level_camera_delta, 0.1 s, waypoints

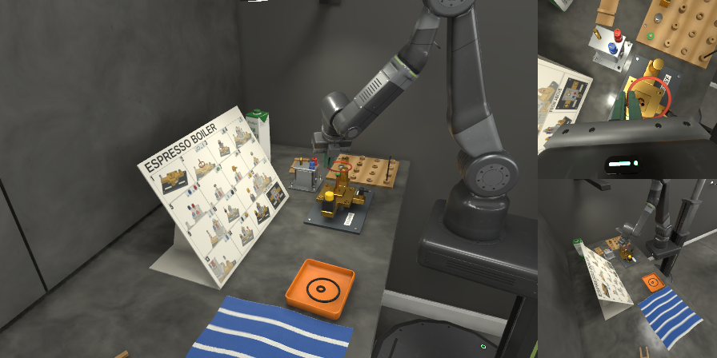R 167 509 1068, -3 91 40, 100 0 8, 4. Base. Camera 664, -2 46 89, 100 4 0

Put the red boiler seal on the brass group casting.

R497512501500553500499 B500500500
